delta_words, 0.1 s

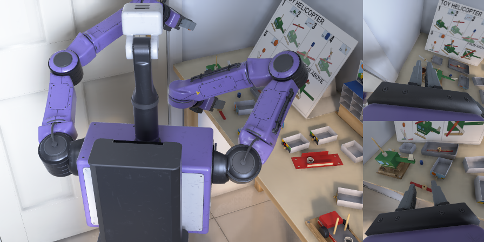R 111 1025 1436, 55 57 61, 74 0 -67, 40. L 27 852 1661, 71 54 45, 53 0 -85, 14. Base. Camera 1074, 0 61 79, 100 0 0

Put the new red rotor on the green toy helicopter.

R right 8 down 15 away 9 tipaway 0 close 4 L right 0 close 14 B500500500
